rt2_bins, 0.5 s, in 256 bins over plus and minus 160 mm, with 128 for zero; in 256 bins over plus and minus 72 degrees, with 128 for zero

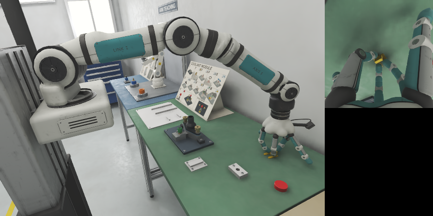R 740 -173 16, 0 0 -100, -100 2 0, 23, tips 0 -19 146, 109 -35 133, 11 15 147, -12 17 147, -111 -36 131. Base. Camera 161 -628 515, 27 88 -40, 94 -33 -11

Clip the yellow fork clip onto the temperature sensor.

0 128 128 128 128 128 128 255 128 133 128 128 128 128 125 124 128 131 123 128 128 128 128 128 128 128
